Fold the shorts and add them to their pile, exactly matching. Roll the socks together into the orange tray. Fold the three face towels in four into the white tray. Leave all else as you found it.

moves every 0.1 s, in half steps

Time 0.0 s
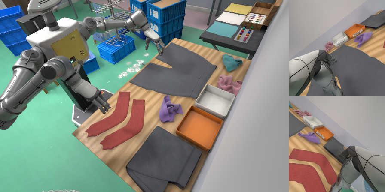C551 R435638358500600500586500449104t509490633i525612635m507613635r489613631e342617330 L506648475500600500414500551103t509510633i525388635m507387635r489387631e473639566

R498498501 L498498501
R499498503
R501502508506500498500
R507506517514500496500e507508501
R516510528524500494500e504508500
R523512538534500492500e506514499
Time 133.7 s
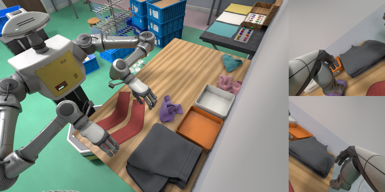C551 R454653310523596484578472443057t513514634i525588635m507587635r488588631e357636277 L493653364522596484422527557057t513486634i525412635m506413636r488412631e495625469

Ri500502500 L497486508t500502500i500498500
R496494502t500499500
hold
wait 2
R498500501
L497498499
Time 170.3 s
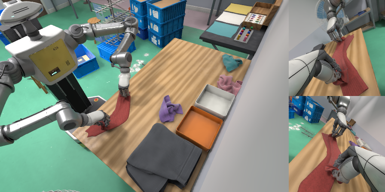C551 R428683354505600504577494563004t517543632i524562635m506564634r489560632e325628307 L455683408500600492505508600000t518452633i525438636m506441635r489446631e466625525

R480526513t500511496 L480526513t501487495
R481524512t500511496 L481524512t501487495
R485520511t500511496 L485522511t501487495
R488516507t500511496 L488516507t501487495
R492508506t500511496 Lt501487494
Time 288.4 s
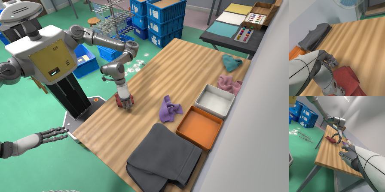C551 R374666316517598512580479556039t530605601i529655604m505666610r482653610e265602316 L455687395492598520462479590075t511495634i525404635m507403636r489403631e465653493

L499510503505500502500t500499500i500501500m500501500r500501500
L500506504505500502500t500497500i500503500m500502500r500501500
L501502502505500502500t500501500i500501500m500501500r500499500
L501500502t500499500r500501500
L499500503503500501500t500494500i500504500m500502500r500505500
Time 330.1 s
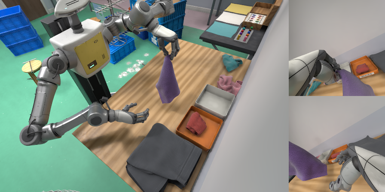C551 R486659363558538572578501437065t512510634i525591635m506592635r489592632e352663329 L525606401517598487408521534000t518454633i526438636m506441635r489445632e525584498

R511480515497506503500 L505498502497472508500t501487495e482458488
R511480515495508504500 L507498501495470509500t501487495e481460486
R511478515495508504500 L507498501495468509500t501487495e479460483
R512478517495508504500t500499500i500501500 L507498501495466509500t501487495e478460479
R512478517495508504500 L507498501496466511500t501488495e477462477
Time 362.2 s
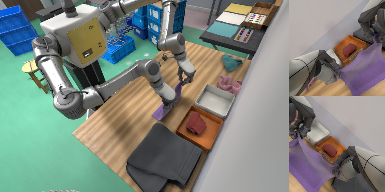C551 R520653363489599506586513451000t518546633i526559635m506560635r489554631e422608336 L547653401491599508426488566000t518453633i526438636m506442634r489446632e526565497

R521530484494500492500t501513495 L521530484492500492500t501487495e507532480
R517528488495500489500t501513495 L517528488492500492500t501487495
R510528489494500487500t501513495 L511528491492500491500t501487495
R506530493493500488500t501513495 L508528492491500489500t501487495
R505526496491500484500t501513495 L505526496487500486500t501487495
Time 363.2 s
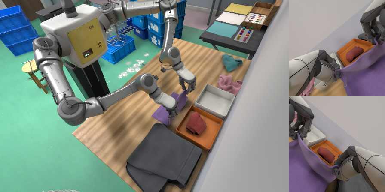C551 R526667359514599492586483451000t518546633i526560635m506560635r489554631e416623336 L553667397513598489426518565000t518453633i526438636m506442634r489446632e530586502

R477512517486500478500t501512495 L477512517482500479500t501488495e506552528
R473512518486500478500t501512495e471540499 L474510520481500480500t501488495e504550529
R471512519488500477500t501512495e471536499 L470512522481500482500t501488495e502550525
R472512521488500477500t501512495 L469512520484500483500t501488495
R470518522489500479500t501512495 L471520519484500483500t501488495
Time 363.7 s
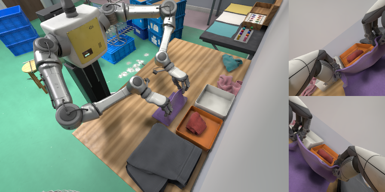C551 R521670363534592480580461455000t518546633i526560635m506560635r489554631e408633336 L547669401530592474431540560000t518453633i526438636m506442634r489446632e531598509

R471522519489500481500t501512495 L474522520484500483500t501488495
R471528519490500482500t501512495 L472526521487500484500t501488495
R471530519491500484500t501512495 L471528519487500486500t501488495
R473528518491500484500t501512495 L471528519487500486500t501488495e494546507
R475526517492500486500t501512495 L475526517488500488500t501488495e494540501
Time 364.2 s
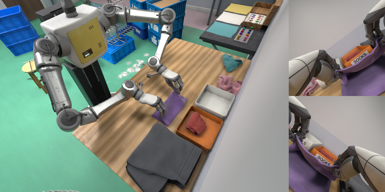C551 R515675367547584473573446458000t518546633i526560635m506560635r489554631e401645338 L542675405541584464437555555000t518453633i526438636m506442634r489446632e530611513

R480522513493500488500t501512495 L480522513492500491500t501488495
R486516508496500491500t501512495 L485518511495500493500t501488495
R492508506t501512495 Lt501488495
Rt501512495 L496502502499500498500t501488495
R498498501t501512495 Lt501488495
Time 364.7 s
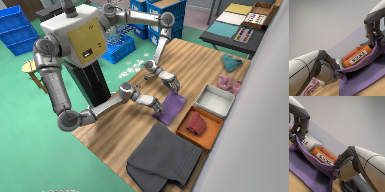C551 R512679370553579470569439461000t518546632i526560635m506560635r489554631e398650340 L538679407546579459441562552000t518453633i526438636m506442634r489446632e529616514

Rt501512495 L498498501t501488495
Rt501512495 Lt501488495
Rt501512495 Lt501488495
R494502502497502499500t501512495 L496502502499502498500t501488495
R489510505497502497500t501512495e500506504 L493510503497504499500t501488495
R483520507498504496500t501512495e495514509 L491520504497504497500t501488495
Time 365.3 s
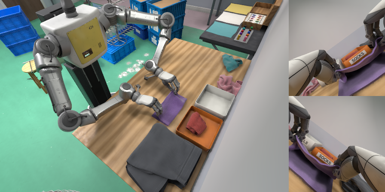C551 R511680370554578469568438461000t518546632i526560635m506560635r489554631e398651341 L538680407546578458442563552000t518453633i526438636m506442634r489446632e529617514

R480526509498506494500t501512495e493522514 L489526505496506495500t501488495
R479530511498506494500t501512495 L487528506496506495500t501488495
R479528511496506495500t501512495 L489528505496506495500t501488495
R482524510497506497500t501512496 L489524505497506497500t501488495
R486518508498504496500t501512496 L491520504497504497500t501488495
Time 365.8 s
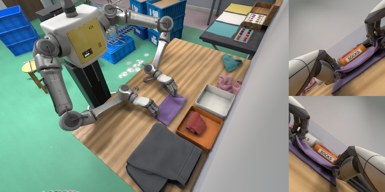C551 R506687372555575464563434459000t518546632i526560635m506560635r489554631e395657344 L536687408547575453447566553000t518453633i526438636m506442634r489446632e527623515

R489512505t500509497i498492497m500497499r500502501 L493512503t500491496i497510496m501502499r500498500
Rt499500499i498498498m500501499r499506501 Lt499500499i498504497m501498500r500494500
Rt498492501i499503499m500504500r500509500 Lt498509501i499499499m501494501r500492500
Rt498490502i499504500m500504500r500508500 Lt498511502i499498499r500492500
Rt498491502i500504501m500504501r500506500 Lt498511502i500497500m500495501r500494500
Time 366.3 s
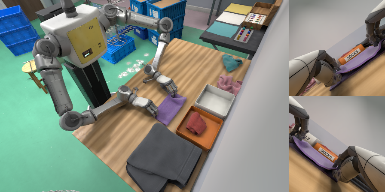C551 R505689373555575464562434459007t517540634i525562635m506563635r489563631e394658345 L535689408547574452448567552006t517460633i525437635m507437635r489438631e527625515

Rt499496501 Lt499505501m500498500
Rm500501500r500501500 Lt500501500i500499500
R498498501t499497501
Rm500499500 L498496501
R498496501 Lt500502500
R498496501t499497500 L500494500t500497500i500501500r500503500
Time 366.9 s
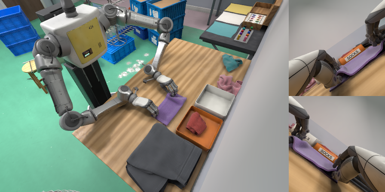C551 R505689373555575464562434459012t516537635i525565636m506565635r489565631e394658345 L535689408547574452448567552012t516463634i525435635m507435635r489435632e527625515

R498496501 Lt500493498i499503499m500502499r500505500
R498496501502502504500t499496500i500501500m500501500r500501500 L498494501503500503500t500494499m500501500r500503500
R498496501507500510500 L496496502510500509500t499500500i500499500r500499500e507478495
R496494502512500517500t499496500i500502500m500502500r500502500 L496494502514500513500t499507502i501496501m500497501r500494500
R494494502513500520500i500501500r500501500e512480488 L497494503519500518500t499506501i501497501m500498500r500495500
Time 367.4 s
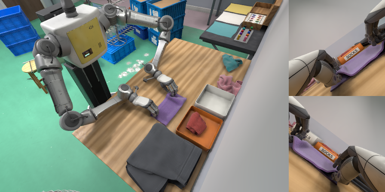C551 R505688373550580467566440456016t516534634i525566636m506566635r489567631e395657344 L535688409543579457444561556009t517461634i524436635m507435635r489436632e528621515

R494494502514500522500t499496500i500502500m500502500r500502500 L495494504519500520500t499506501i500496501m500497501r500495500
R494496502514500522500 L493494505519500518500t500501500i500499500m499500500r500499500
R494496502513500520500t499495500i500503500m500503500r500503500 L494496502518500516500t499504500i500497500m500497500r500497500e508462492
R494496502512500519500t500499500i500501500m500502500r500501500 L496496502515500515500t500501500i500501500m500500499r500500499
R494496502512500517500t500497500i500504500m500504500r500504500 L496496502514500513500t499503500i500497500m500497500r500497500
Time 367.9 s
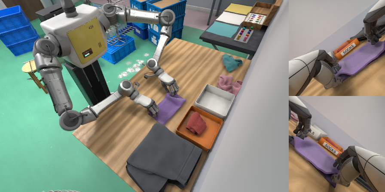C551 R503688374534591477576459450024t515529634i525569636m506569635r489570632e398652342 L534688410529591470436542564018t516467634i525432635m507432635r489432631e530612514

R494496502511500515500t500501500i500501500m500502500r500501500 L495496504514500512500t500501500i500499500m500499500r500499500
R494496502510500513500t500498500i500504500m500504500r500504500 L495496504514500512500t499504500i500496500m500496501r500496500
R494496502507500512500t500501500i500501500m500501500r500501500 L495496504512500512500t500501500i500499500m500499500r500499500
R494498502507500512500t499497500i500504500m500504500r500504500 L494496502510500509500t500503500i500497500m500497500r500497500e503472488
R497498503506500508500t500499500i500501500m501500500r500501500 L494498502507500506500t500499500i500499500m500499500r500499500
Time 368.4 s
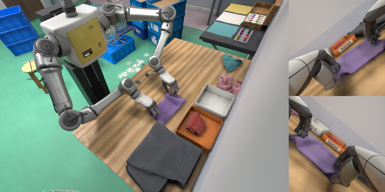C551 R502688375523596485580473447028t515529634i525573636m506573635r489573632e399650341 L532688411519596480432528568024t515470634i525429635m506429635r489429631e531605512

R496490502505500507500t499496500i500504500m500503500r500504500 L495492504504502505500t499503500i500496500m500496500r500496500
R494484501502498504500t500499500i500500499m500501500r500500499e504482489 L496484506503504503500t500501500i500499500m500499500r501500500
R489476500502496504500t499497500i500503500m500504500r500503500 L496474511503508503500t499504500i500497500m500497500r500497500
R487472499502494504500t500499500i500501500m500501500r500501500 L494470511503508503500t500501500i500501500m500501500r499500500
R486466497502492504500t499497500i500504500m500503500r500504500 L495468513503510503500t499503500i500497500m500497500r500496500
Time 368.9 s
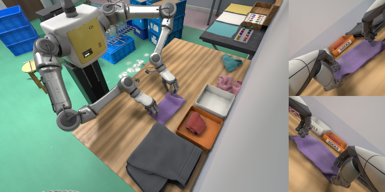C551 R500684375519598488583478448035t514525634i525576635m507577635r489577631e400646338 L531684413515597483435523572031t515473634i525426635m507426635r488425631e531599515

R483466496502492504500t500499500i500501500m500501500r500501500 L498468512503512501500t500500499i500499500m500499500r501500500
R478466494501492502500t499496500i500504500m500503500r500503500 L503468512503516503500t499503500i500496500m500496500r500497500
R473466492500490500500t500499500i500501500m500501500r500501500 L508468514505518502500t500501500i500499500m500499500r499500500
R467464488500488500500t499496500i500503500m500503500r500504500 L513468516505522502500t499504500i500497500m500497500r500496500e496452526
R461462484500488500500t500499500i500501500m500501500r500501500 L517468519506528504500t500501500i500500499m500499500r500499500
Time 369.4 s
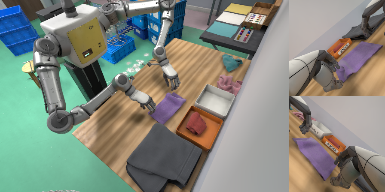C551 R495676373518598490587479456042t514522634i525580635m507580635r489580631e394640333 L533676416511598484446519582036t514476634i525423636m507423635r488423631e530589521

R456460480502488499500t499497500i500503500m500504500r500503500e451460467 L520466522508532503500t499504500i500497500m500497500r500496500
R451460478503486501500t500499500i500501500m500501500r501500500 L523466523508534503500t500501500i500499500m500499500r500499500
R450460476501486502500t499497500i500503500m500503500r500503500 L523466523508534503500t499504500i500496500m500496500r500496500
R450462476500486500500t500499500i500501500m500499500r500501500 L524468525508534503500t500501500i500499500m500499500r501500500
R453466477500488500500t499497500i500503500m500503500r500504500 L523470523508532503500t499503500i500496500m500497500r500497500
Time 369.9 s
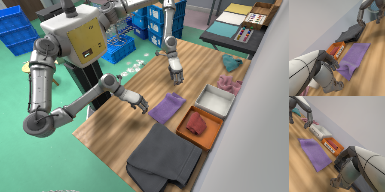C551 R483666367519598493592479466048t513519634i525583635m507583635r489583631e379629325 L539668422504599489472512595044t514480634i525419635m507419635r489418631e527575527

R456468478500490500500t500499500i500501500m500501500r500501500 L519474520506528504500t500501500i500499500m500499500r500499500
R463472481500490500500t499497500i500503500m500504500r500503500 L517478514505524502500t499504500i500496500m500496500r500496500
R472478486500492500500t499495500i500505500m500506500r500505500 L514482513504520500500t499506500i500494500m500494500r500494500
R482486493t499495500i500505500m500505500 L508488509504512500500t499507500i500493500m500493500r500493500
hold
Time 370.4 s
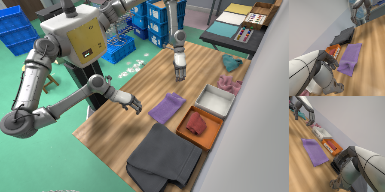C551 R475660363520598494594479473059t512514634i525588635m507589635r489589631e367621321 L543663426501600492492508599057t513486634i525412635m507412635r489412631e525564524

hold
hold
hold
L499498498
R498498501 L505494487498502494500
L515490469495502489500
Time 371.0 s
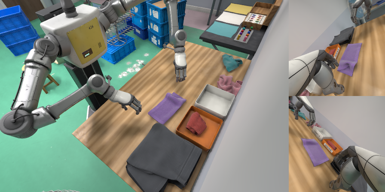C551 R474660363520598494594479473061t512512634i525589635m507589635r489590631e367621321 L543663426501600493492507599061t512488634i525411635m507410635r489410631e525563523

L524488450494504481500
L532486432494504476500e514532461
L538482421494504472500e516540461
L536482417497502468500e517552458
L535482415499502468500e517564453
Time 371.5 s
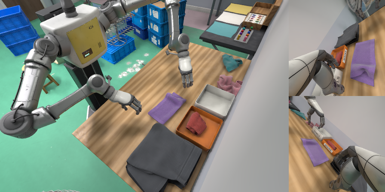C551 R474660363520598494594479473061t512512634i525589635m507589635r489590631e367621321 L553659407522597488498513599061t512488634i525411635m507410635r489410631e528571514

L529488420505504472500e515570448
L520496430512506477500e513580449
L506506443517508484500e509584450
L489516459521512493500e505586450
Re504492498 L470526471526520504500e500592454
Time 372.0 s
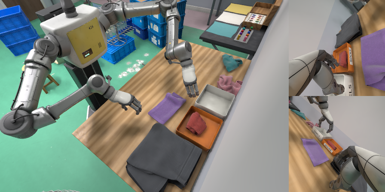C551 R474660363520598494594479473061t512512634i525589635m507589635r489590631e367621321 L558659391537593496505503600061t512488634i525410635m507410635r489410631e531589502

L453532483527528512500e495594459
L442532492524536520500e491586460
L433530501520542526500e487584469
L429524507513546529500e485578471
L430518510506548530500e483570477
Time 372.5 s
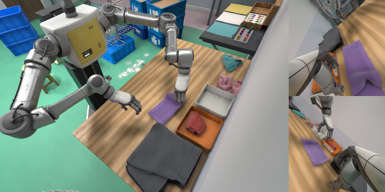C551 R474660363520598494594479473061t512512634i525589635m507589635r489590631e367620321 L543668389520598506539487591061t512488634i525410635m507410635r489410631e529611494

L437510510499544529500e484560479
L445502509496538526500e485550480
L458500509494530522500e487540484
L471498508496522515500e490526487
L485498506497512508500
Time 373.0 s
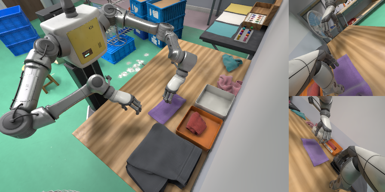C551 R474660363520598494594479473061t512512634i525589635m507589635r489590631e367620321 L529670390500600499567500574061t512488634i525410635m507410635r489410631e526623491

hold
hold
L498498501
hold
L498502501t500501500i500499500r500499500
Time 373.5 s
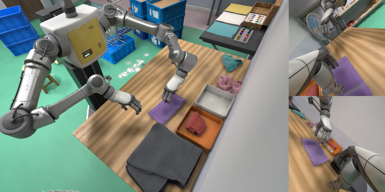C551 R474660363520598494594479473061t512512634i525589635m507589635r489590631e367620321 L528670390499600499569502573061t512488634i525410635m507410635r489410631e525623491

L497514497500502500500
L495530493500504500500t500501500i500499500m500499500r500499500
L493542490500504500500
L493548488500504500500t500501500i500499500m500498500r500499500
L493546490501504497500m500499500
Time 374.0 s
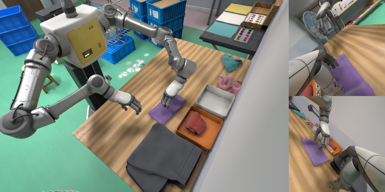C551 R474660363520598494594479473061t512512634i525589635m507589635r489590631e367620321 L527680388498600499571502570064t512489634i525409635m507409635r489409631e523627487

L494542492
L497534497499502498500
L497528499
L496524502
L496522502
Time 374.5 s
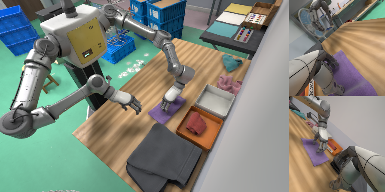C551 R474660363520598494594479473061t512512634i525589635m507589635r489590631e367620321 L527688386499600499572501569064t512489634i525409635m507409635r489408631e521632485

L499518503
L499512503
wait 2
Lt500501500
hold
L499502503499500503500
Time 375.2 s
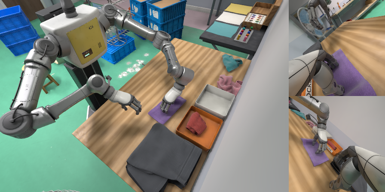C551 R474660363520598494594479473061t512512634i525589635m507589635r489590631e367620321 L527690386499600499572501569064t512490634i525409635m507409635r489408631e520633484

hold
L499500503499500503500i500499501
L499500503498500501500
hold
Lm499499500
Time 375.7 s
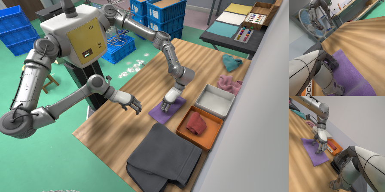C551 R474660363520598494594479473061t512512634i525589635m507589635r489590631e367620321 L527690386498600498572503569065t512490634i525409636m506408635r489409631e520634485

Li500498500m499500500r500501500
Lt500498500i500502499m500502500r500502500
Lt500495500i500501500r500504500
Lt501488499i500505499m500504499r500504500
Lt501481498i499508499m500506499r500504500
Lt501482498i499509499m500507499r500504500
Lt500488499i500508500m500507500r500506500
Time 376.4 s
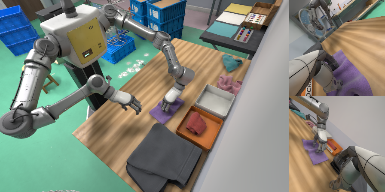C551 R474660363520598494594479473061t512512634i525589635m507589635r489590631e367620321 L527690386498600498572503569039t515472633i524417635m506416634r489415631e520634485

Lt499495499i500506500m500506500r500507500
Lt499500500m500505500r500507500
Lt499502500i500501500m500502500r500503500
Lt499505501m500500501r500499500
Lt498508501i500499500m500499501r500497500
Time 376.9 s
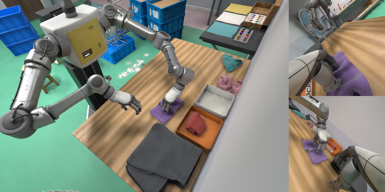C551 R474660363520598494594479473061t512512634i525589635m507589635r489590631e367620321 L526690386498600498572503569035t515472633i524421635m506420635r489421631e520634485

L499500503498500501500t499506502r500499500
Lt499502501r500502500
Lt500495500i500502500m500501500r500505500
Lt501489498i500506500m500503500
Lt501483496i500509499m500505499r500503500
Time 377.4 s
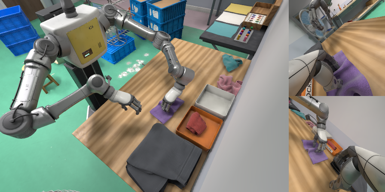C551 R474660363520598494594479473061t512512634i525589635m507589635r489590631e367620321 L527690386498600497572504569030t515469633i524424635m506422635r489424631e520634485

Lt501485496i500509498m500505499r500503500
Lt500489497i500508498m500505499r500504500
L499500503499500503500t499494499m500504500
Lt499496500i499504500m500504500r500503500
Lt499497500i499504500m500503500r500503500
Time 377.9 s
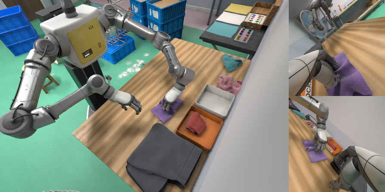C551 R474660363520598494594479473061t512512634i525589635m507589635r489590631e367620321 L526691386496600497572505569011t518457631i524431634m506428634r489429631e520634485

Lt499496499i500505500m500504500r500503500
Lt499495498i500506499m500504499r500504500
Lt499494498m500504499
Lt499494498i499505498m500504499r500503500
Lt499494499i499505499
L501498502498500501500t499494499
